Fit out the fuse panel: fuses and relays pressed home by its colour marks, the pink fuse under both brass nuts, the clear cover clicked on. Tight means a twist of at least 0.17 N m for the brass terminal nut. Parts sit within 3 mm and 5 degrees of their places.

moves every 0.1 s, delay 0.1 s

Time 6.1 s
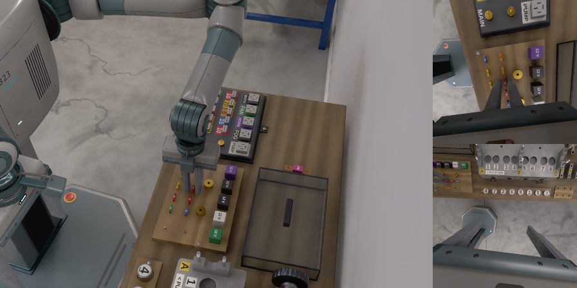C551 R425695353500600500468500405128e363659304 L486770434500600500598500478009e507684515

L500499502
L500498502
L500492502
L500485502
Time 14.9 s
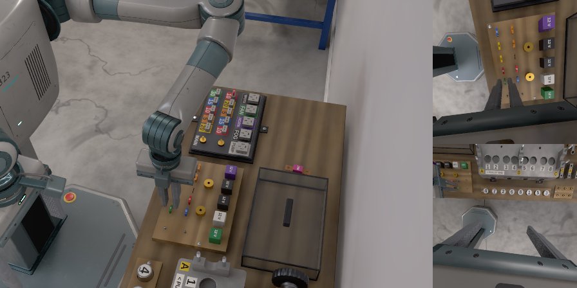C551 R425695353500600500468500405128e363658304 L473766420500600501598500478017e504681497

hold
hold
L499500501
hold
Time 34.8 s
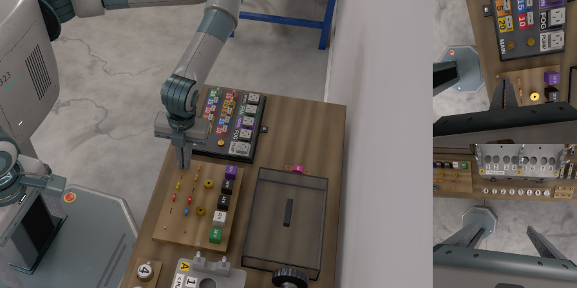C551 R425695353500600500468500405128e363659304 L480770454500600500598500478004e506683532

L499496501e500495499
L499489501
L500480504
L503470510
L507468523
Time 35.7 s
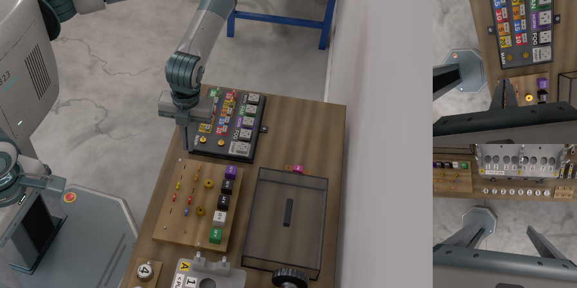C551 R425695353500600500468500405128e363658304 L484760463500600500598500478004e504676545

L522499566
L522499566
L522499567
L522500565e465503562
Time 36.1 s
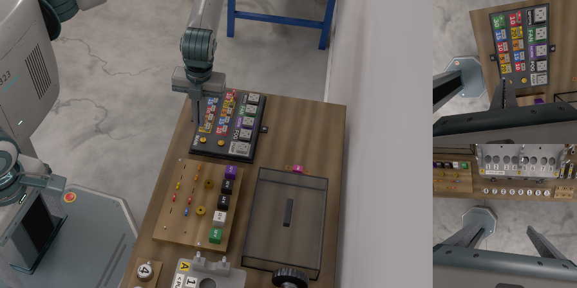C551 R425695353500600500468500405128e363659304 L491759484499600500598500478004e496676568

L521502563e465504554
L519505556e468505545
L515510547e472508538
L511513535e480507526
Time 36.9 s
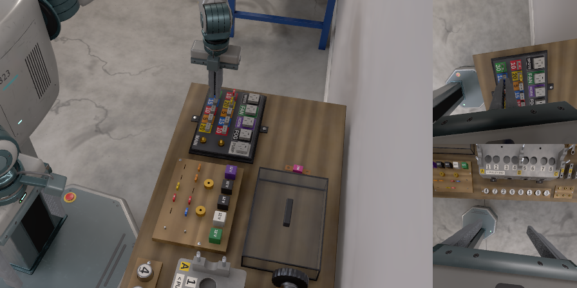C551 R425695353500600500468500405128e363659304 L501764512499600500598501478004e479680593

L499501501
hold
hold
hold
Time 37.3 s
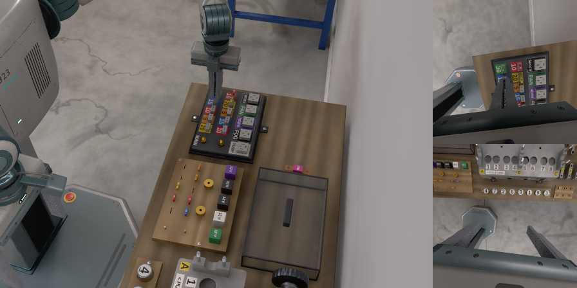C551 R425695353500600500468500405128e363658304 L501765513500600500598500478004e479680593

L500502500
L500505499
L499507499
L499508499
L499509500
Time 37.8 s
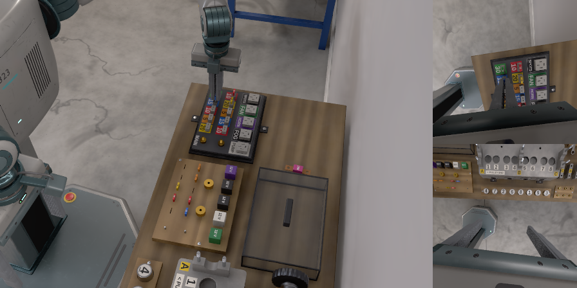C551 R425695353500600500468500405128e363658304 L501766513500600500598500478004e479680593

L499512500
L499514500
L499515501
L499510501
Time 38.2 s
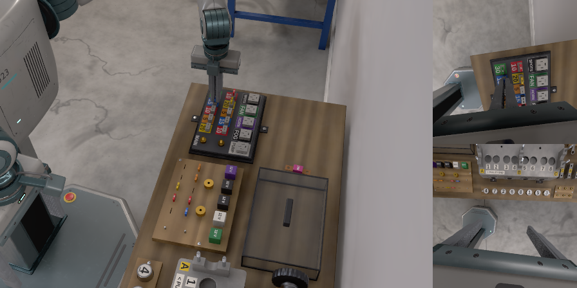C551 R424695353500600500468500405128e363658304 L501768512500600500598500478004e480681593

L499506501
L499501501
L499498501
L499497501
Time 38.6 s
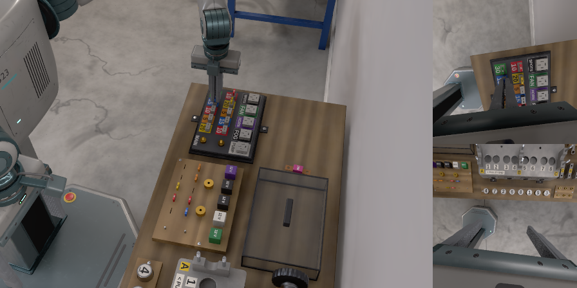C551 R425695353500600500468500405128e363658304 L501768512500600500598500478004e480681593

hold
hold
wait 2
L499498500
L499499500500500499513
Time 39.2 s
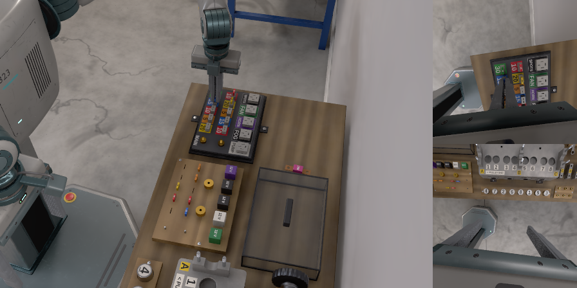C551 R425695353500600500468500405128e363658304 L501768512499600500598500478004e480681593

hold
hold
L500500501500500500500
hold
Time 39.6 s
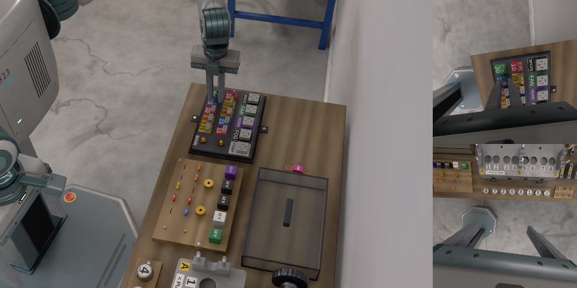C551 R425695353500600500468500405128e363658304 L501767512500600500598500478017e479681593

L499494501
L498486498
L496479487
L494476473e517487479
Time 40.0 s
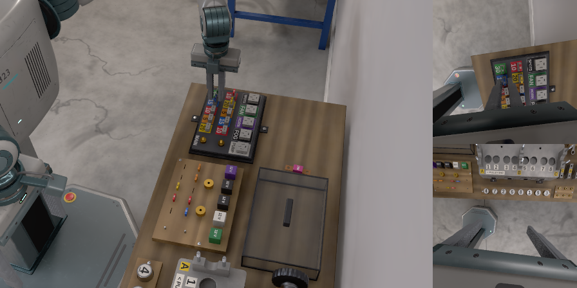C551 R425695353500600500468500405128e363658304 L501765512500600500598500478017e479681593

L492480456e529486461
L490486443e536487449
L487493435e539492441
L486496432e538494434
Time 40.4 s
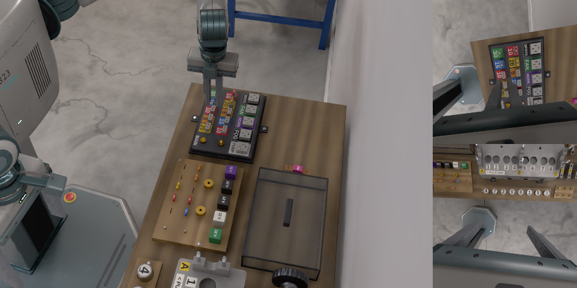C551 R425695353500600500468500405128e363658304 L499760499500600500598500478017e486677584

L485498432e535497431
L485499432e531498430
L486500432e527499429
L486501432e523500430
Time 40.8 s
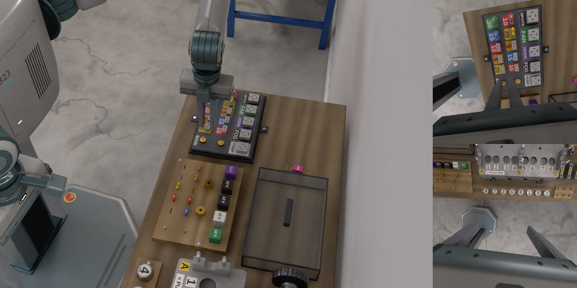C551 R425695353500600500468500405128e363658304 L495759477500600501598500478017e498675563

L487505435e518502430
L487510440
L490519456
L493525472
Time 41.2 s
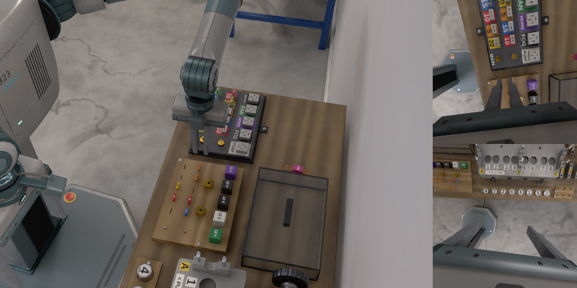C551 R425695353500600500468500405128e363659304 L491761457500600501598500478017e505675540

L497526487
L498523496
L499514499499500500500
hold
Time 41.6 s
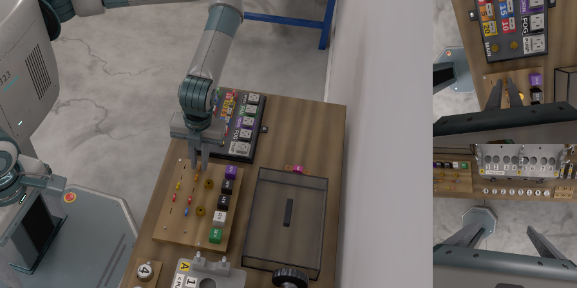C551 R425695353500600500468500405128e363659304 L490769451500600500598500478017e506681532

hold
hold
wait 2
L500499502500500500483
hold
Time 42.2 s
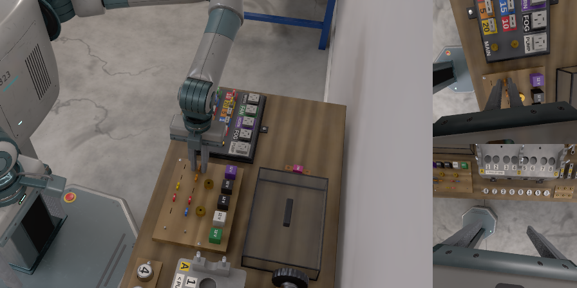C551 R425695353500600500468500405128e363659304 L490770451500600500598500478017e506682532

hold
hold
L499496501
L500489501
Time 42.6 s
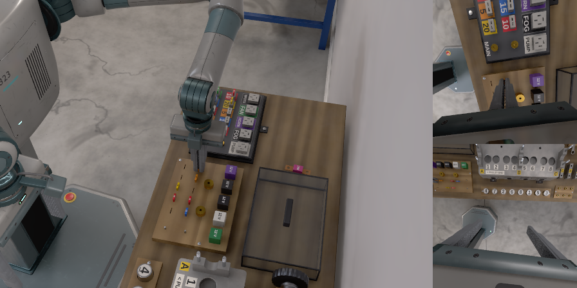C551 R425695353500600500468500405128e363659304 L490770451500600500598500478004e506682532

L501480504
L504470512
L510469526
L517475542e491483545
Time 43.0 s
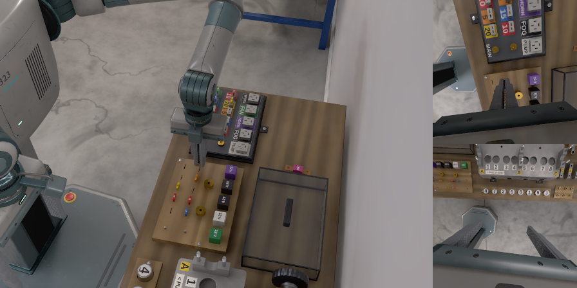C551 R425695353500600500468500405128e363659304 L491764453500600500598500478004e506679534

L522484555
L525492563
L526496566
L526499566
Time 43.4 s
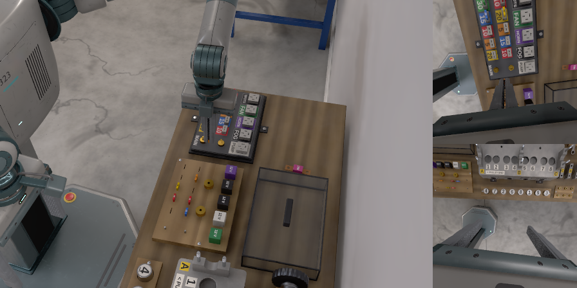C551 R425695353500600500468500405128e363659304 L498759469500600500598500478004e502675551

L525500565e475502561
L525502563e474503556
L522505558e475502548
L519509549
